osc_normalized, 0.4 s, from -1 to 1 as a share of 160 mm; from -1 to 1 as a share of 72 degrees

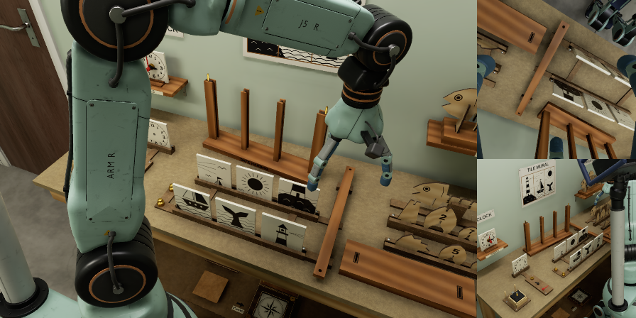R 276 -292 296, 0 0 -100, 3 100 0, 138, tips 0 -77 147, 67 38 147, -67 38 147. Base. Camera -248 -314 754, 68 31 -66, 40 -91 -1

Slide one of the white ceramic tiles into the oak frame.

[0.128, 0.363, -0.084, -0.002, 0.002, -0.178, -0.49, 0.000, 0.039, 0.000, -0.068, -0.034, 0.001, 0.068, -0.034, 0.001, 0.000, 0.000, 0.000]
